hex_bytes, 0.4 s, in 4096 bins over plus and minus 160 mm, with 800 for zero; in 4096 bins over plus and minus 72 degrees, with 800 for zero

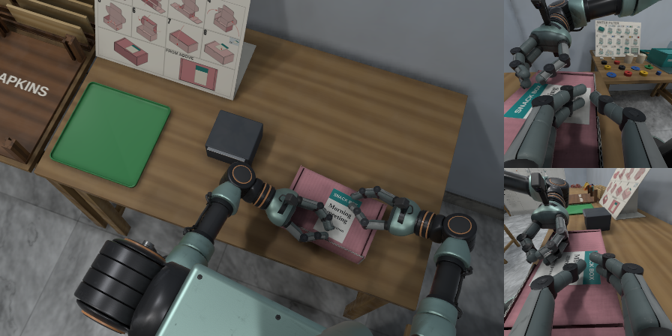R 247 1171 364, -83 37 41, 44 0 90, 9, tips 0 -11 145, 12 10 147, -12 19 150. L 170 1181 301, 87 26 -42, -44 1 -90, 5, tips 0 11 145, 12 -10 146, -12 -12 147. Base. Camera 1279, 0 93 36, 100 0 0

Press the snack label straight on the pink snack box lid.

76C6918227FF805803F7E8008008008008008008007D37E37E96E07757F87B57FDFD4800800800800800800800800800800800800
